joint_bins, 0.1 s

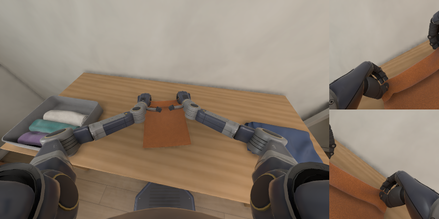R joints 38 55 -97 83 -9 -43 83, 641 -98 857, 47 12 -87, 88 3 48, 1, tips 17 43 122, 21 60 126, 4 58 125, -13 53 122, -28 55 109. L joints 39 56 -100 87 -11 -51 89, 623 104 857, 48 -8 -87, -88 -4 -48, 3, tips 16 -42 122, 21 -60 125, 4 -60 125, -13 -55 122, -28 -57 109. Torso joints 571. Base. Head 0 52. Camera 110 0 1425, 62 0 -79, 0 -100 0

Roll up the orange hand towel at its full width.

134 117 126 128 98 132 142 0 128 128 128 128 128 128 128 128 128 128 128 128 128 128 128 131 121 123 128 103 127 142 0 128 128 128 128 128 128 128 128 128 128 128 128 128 128 128 128 128 128 128 128 128
